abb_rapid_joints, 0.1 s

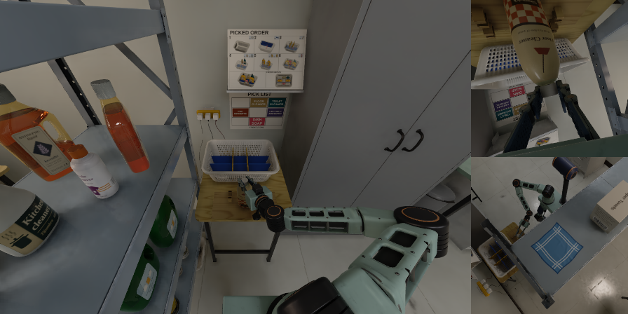R joints 66 92 59 139 -14 -55 -81, 553 91 921, 89 32 -33, -34 94 0, 31. Torso joints 390. Base. Head 0 40. Camera 5 135 1536, 76 0 -65, 0 -100 0
MoveAbsJ [65.6,92.5,59.5,138.8,-14.1,-54.7,-81.3], vmax, fine, tool0;
g_MoveTo 31.0;
Set_torso [390.4];
Set_base [0.0,0.0,0.0];
Set_head [0.0,40.2];

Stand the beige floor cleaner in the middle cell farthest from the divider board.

MoveAbsJ [65.6,92.4,59.5,138.8,-14.0,-54.6,-81.3], vmax, fine, tool0;
g_MoveTo 0.0;
